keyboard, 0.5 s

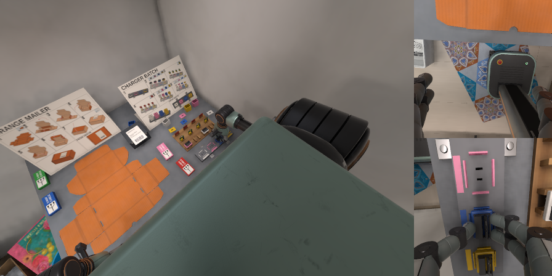R 75 774 451, -4 100 5, -69 -6 72, 18, tips 0 -18 146, 12 17 147, -12 17 147. L -333 676 -110, 0 100 0, 72 0 69, 126, tips 0 75 145, 12 -74 147, -12 -74 147. Base. Camera 816, 0 86 50, 100 0 0

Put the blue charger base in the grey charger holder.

R> a1 r15 z27 thumb 0 -16 0 index 0 16 0 middle 0 15 0
